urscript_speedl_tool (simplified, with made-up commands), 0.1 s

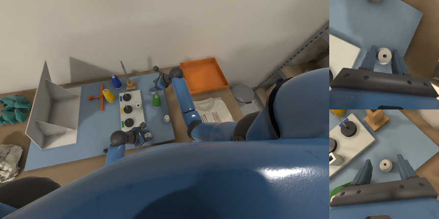R -70 701 508, -61 76 21, 32 0 95, 63. L -91 754 182, 49 83 27, 48 0 -88, 39. Base. Camera 792, 1 90 43, 100 -1 0

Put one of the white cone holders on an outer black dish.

right: speedl(in_tool([0.000, 0.000, 0.000, 0.00, 0.00, 0.00]), a=5)
right: rq_move(85)
left: speedl(in_tool([0.039, -0.022, -0.095, 0.06, 0.02, -0.07]), a=5)
left: rq_move(161)
set_base([0.000, 0.000, 0.00])
